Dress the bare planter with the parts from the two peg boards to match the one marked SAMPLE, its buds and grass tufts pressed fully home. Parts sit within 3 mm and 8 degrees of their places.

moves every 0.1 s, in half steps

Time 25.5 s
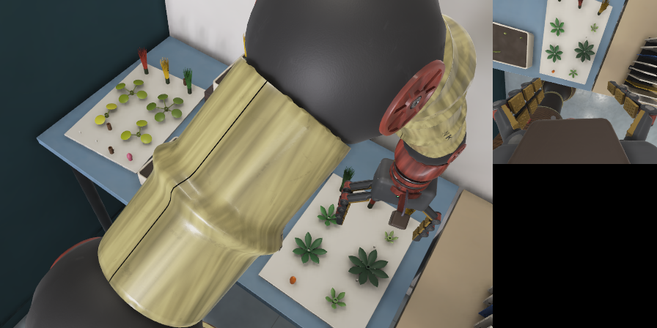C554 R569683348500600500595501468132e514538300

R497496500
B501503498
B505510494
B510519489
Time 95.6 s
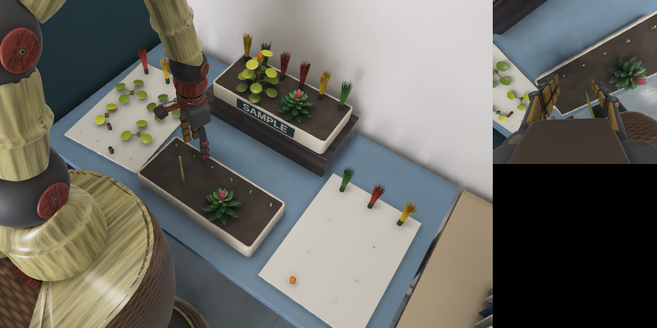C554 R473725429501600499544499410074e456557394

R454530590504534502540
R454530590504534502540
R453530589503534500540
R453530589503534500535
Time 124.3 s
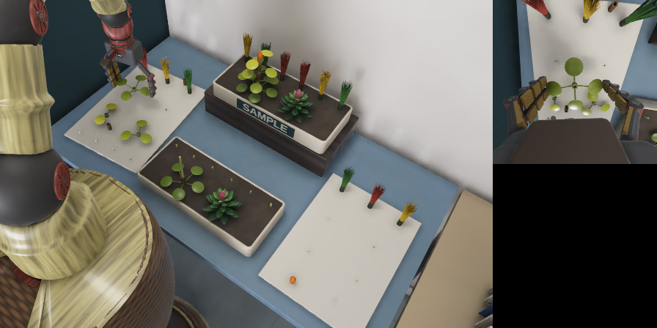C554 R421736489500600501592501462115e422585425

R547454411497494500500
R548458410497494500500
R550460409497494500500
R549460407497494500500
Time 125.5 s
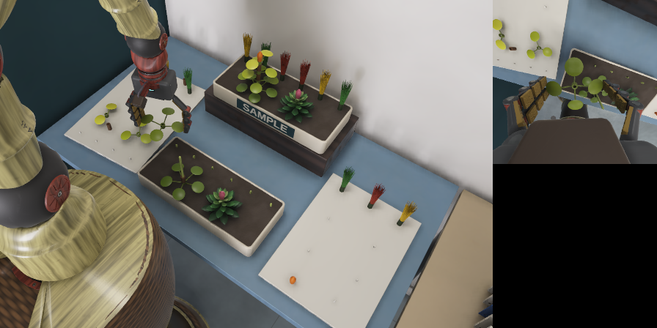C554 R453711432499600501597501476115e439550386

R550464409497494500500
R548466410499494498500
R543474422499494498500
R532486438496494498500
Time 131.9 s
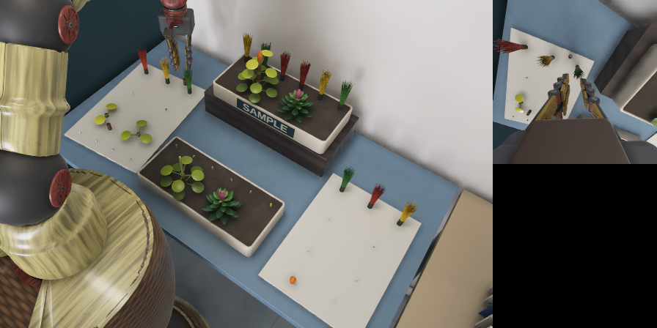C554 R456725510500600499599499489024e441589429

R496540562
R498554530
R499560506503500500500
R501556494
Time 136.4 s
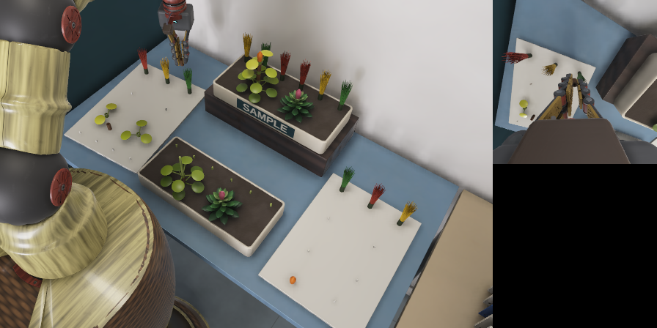C554 R455721511500600501599500486009e441586427

R509444406498516501500
R507458397497514500500
R507464394497514500500
R509472393496514501500
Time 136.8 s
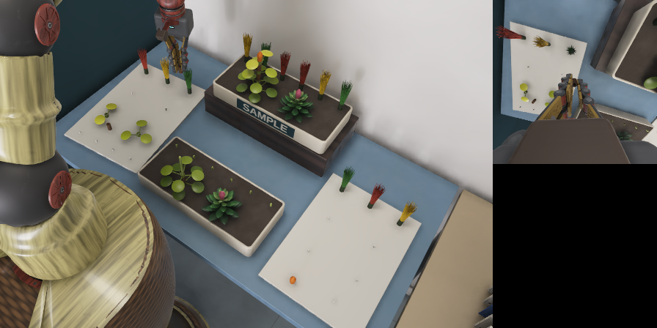C554 R457712490500600502597500475009e441569414

R509474393496514501500
R508478391498514501500
R508478391498514501500
R508478391497514500500
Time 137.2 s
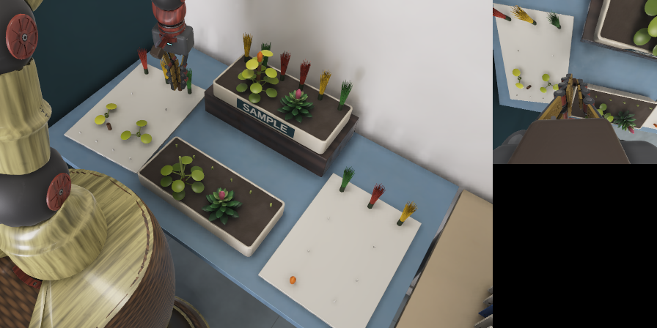C554 R459707467500600501594501465009e442557400

R509478393497514500500
R508478391497514500500
R509478390497512500500
R509478393498510501500
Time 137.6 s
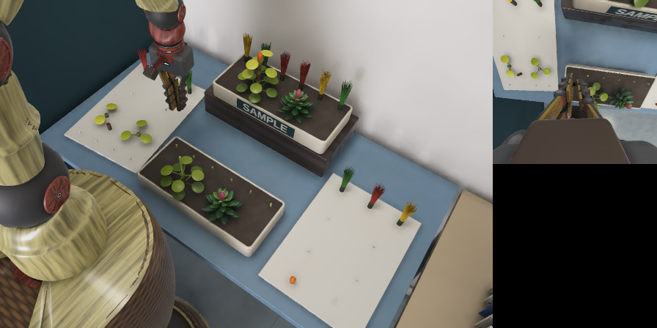C554 R461703444500600501590500456009e442548386

R509480393498510501500
R509482393497512500500
R509484396497514500500
R507490410497514500500
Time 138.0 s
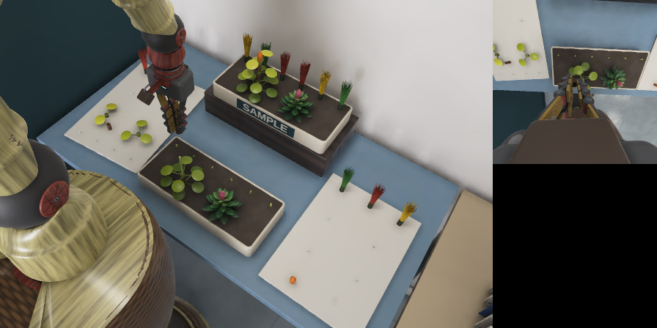C554 R464699421500600501585501448009e441541371

R505498429497514500500
R504504461499510498500
R503508485
R501504494
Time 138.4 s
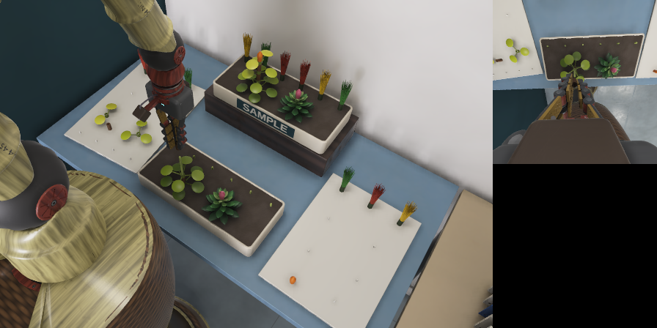C554 R464700411500600500581500442009e441540366

R500500497500502500500
hold
R501496494500500500500
hold
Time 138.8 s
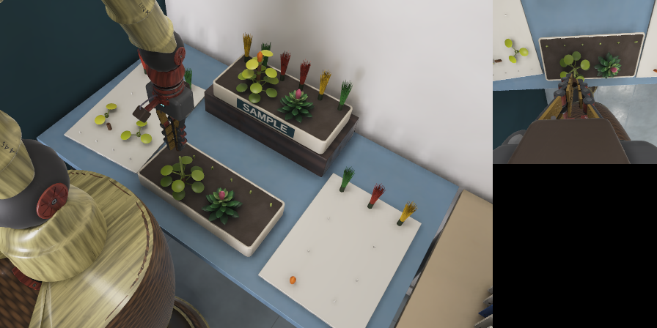C554 R464700411500600500581500441008e441540366

hold
hold
hold
hold
R500506497
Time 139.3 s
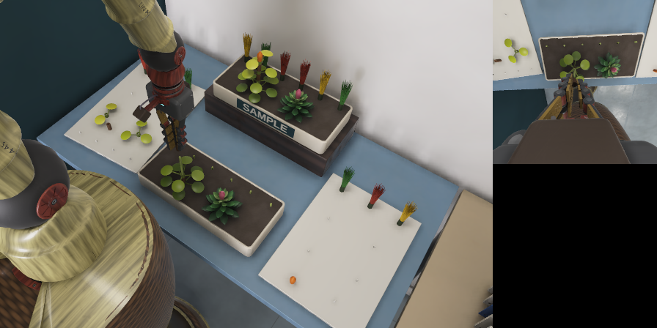C554 R464700411500600500581500441008e441540366

R499516496
R499524496
R500526497500500500500
R500520497
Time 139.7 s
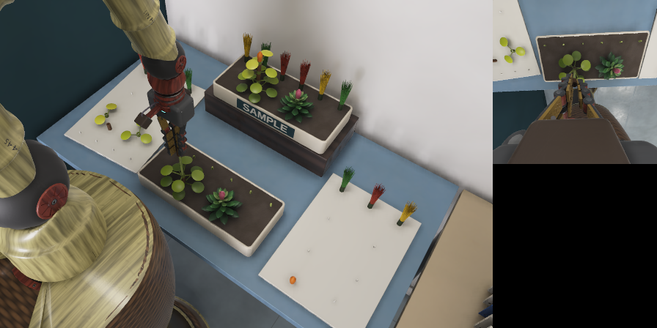C554 R464706411500600499581500441008e443543370

R500514497
R499510496
R500508497
hold
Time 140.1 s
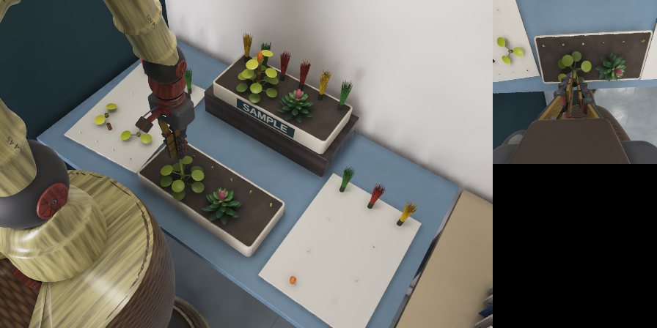C554 R464709411500600500581500441008e444544373

R500500497
hold
hold
R500506497
R500520497
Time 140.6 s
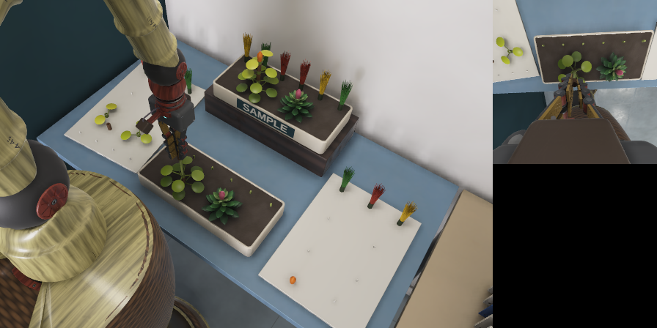C554 R464710411500600500581500441008e445545373

R500540497
R499556498
R500560497
R500554497
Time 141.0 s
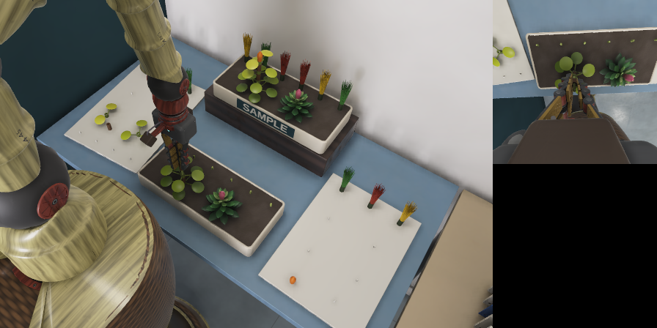C554 R465723411500600499581499441008e449553381

R497538497
R500520497502500499515
R500506497
hold
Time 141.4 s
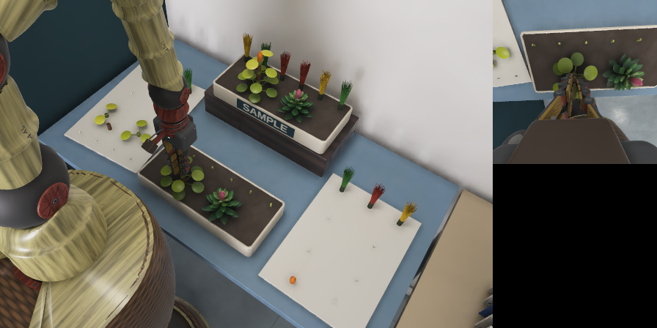C554 R464727411500600499581499441011e451558385

hold
hold
hold
hold
hold
